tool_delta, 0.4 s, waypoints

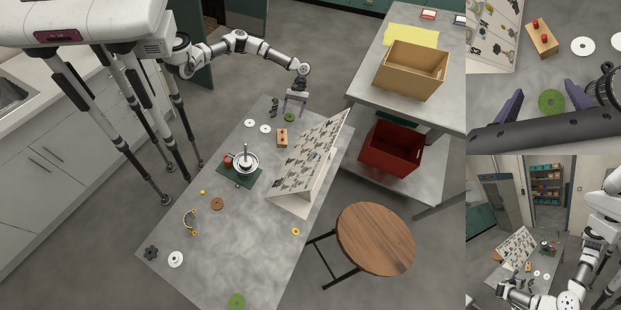R 272 871 818, -21 78 -59, -94 0 34, 77. Base. Camera 928, -4 84 54, 100 5 0

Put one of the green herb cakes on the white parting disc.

R481503493501499499500 B499500500
